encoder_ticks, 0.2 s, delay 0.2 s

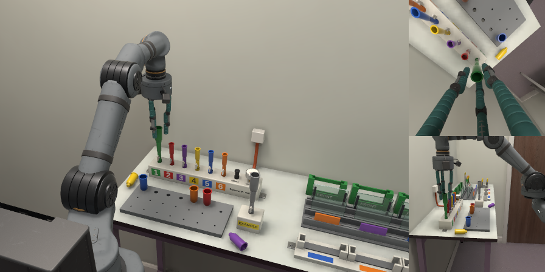R joints -28 25 39 55 -32 103 -115, 644 106 1000, 1 1 -100, -100 5 -1, 37. Torso joints 701. Base. Camera -390 -394 1641, 82 27 -50, 32 -95 2
1725,2327,2496,2672,1685,3220,738,37,701,0,0,2048

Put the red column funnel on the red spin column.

1733,2316,2494,2661,1676,3238,731,37,701,0,0,2048
